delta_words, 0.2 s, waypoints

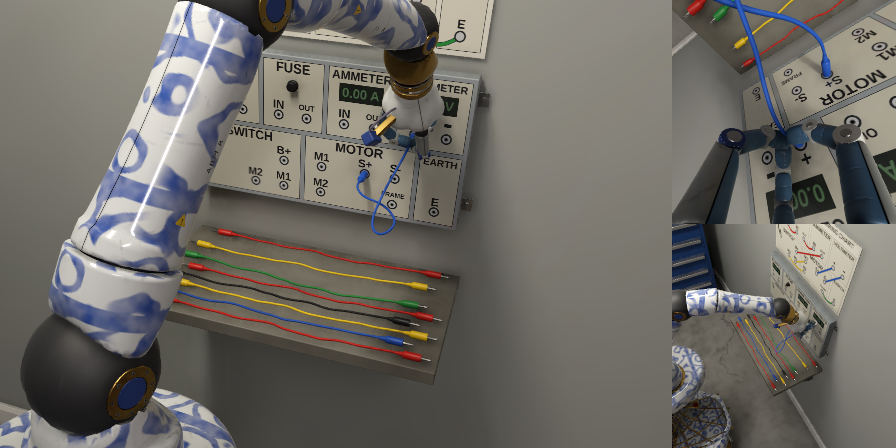R 146 366 970, 17 82 55, -29 -49 82, 0, tips 0 0 132, 10 5 133, -10 5 131. Base. Camera 1456, 2 47 88, 100 -5 0

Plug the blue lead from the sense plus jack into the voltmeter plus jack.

R away 8 tipaway 0 open 1t500506496i492496495m507497495 B500500500
